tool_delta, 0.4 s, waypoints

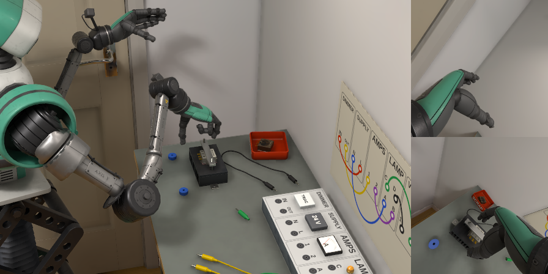R -24 1130 1627, 0 100 -1, 91 1 42, 77, tips 15 1 125, 23 92 126, 6 94 126, -10 41 66, -21 39 60. L -145 879 1840, 98 8 -20, -21 27 -94, 96, tips 15 12 123, 21 -106 124, 4 -106 125, -13 -107 122, -28 -104 102. Camera 1242, 0 57 82, 100 0 0

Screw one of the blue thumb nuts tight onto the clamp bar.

R537472500500500465467t500518500i500484500m500483500r500500500l499500499 L500500501500500500500
